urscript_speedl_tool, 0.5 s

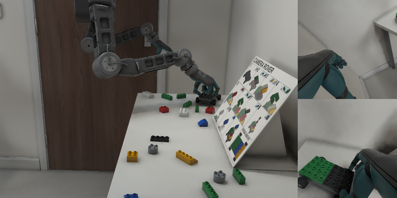R 277 406 1422, 13 96 25, 91 -2 -42, 35, tips 15 12 113, 15 81 113, 6 44 66, -10 42 59. L 96 329 1856, 1 100 0, -100 1 -6, 96, tips 15 12 123, 21 -106 124, 4 -106 125, -13 -107 122. Base. Camera 449, 0 29 96, 100 -1 0

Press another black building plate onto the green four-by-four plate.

speedl(in_tool([-0.016, -0.010, 0.035, 0.00, 0.00, 0.00]), a=5) # right
rq_move(199) # right
set_thumb([0.000, 0.005, -0.001]) # right
set_index([0.001, -0.006, -0.002]) # right
set_middle([0.000, 0.000, -0.007]) # right
set_ring([0.000, 0.001, -0.005]) # right
speedl(in_tool([0.000, 0.000, 0.000, 0.00, 0.00, 0.00]), a=5) # left
rq_move(0) # left
set_thumb([0.000, 0.000, 0.000]) # left
set_index([0.000, 0.000, 0.000]) # left
set_middle([0.000, 0.000, 0.000]) # left
set_ring([0.000, 0.000, 0.000]) # left
set_base([0.000, 0.000, 0.000])
